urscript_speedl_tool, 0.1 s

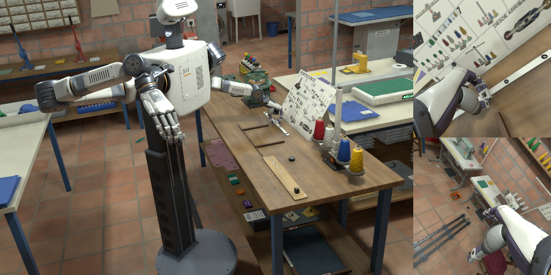R -170 500 1084, 0 100 0, 59 0 -81, 96, tips 15 -12 123, 21 106 124, 4 106 125, -13 107 122, -28 104 102. L 317 956 2098, 0 100 0, -98 0 -20, 22, tips 16 -27 124, 24 -64 125, 6 -64 125, -10 -41 63, -21 -39 57. Base. Camera 976, -4 44 90, 100 10 0

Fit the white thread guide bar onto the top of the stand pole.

speedl(in_tool([0.000, 0.000, 0.000, 0.00, 0.00, 0.00]), a=5) # right
rq_move(0) # right
set_thumb([0.000, 0.000, 0.000]) # right
set_index([0.000, 0.000, 0.000]) # right
set_middle([0.000, 0.000, 0.000]) # right
set_ring([0.000, 0.000, 0.000]) # right
set_little([0.000, 0.000, 0.000]) # right
speedl(in_tool([0.001, 0.000, -0.071, 0.00, 0.00, 0.00]), a=5) # left
rq_move(235) # left
set_thumb([0.000, 0.000, 0.000]) # left
set_index([0.000, 0.000, 0.000]) # left
set_middle([0.005, 0.013, -0.006]) # left
set_ring([0.000, 0.000, 0.000]) # left
set_little([0.005, 0.010, -0.005]) # left
set_base([0.000, 0.000, 0.00])
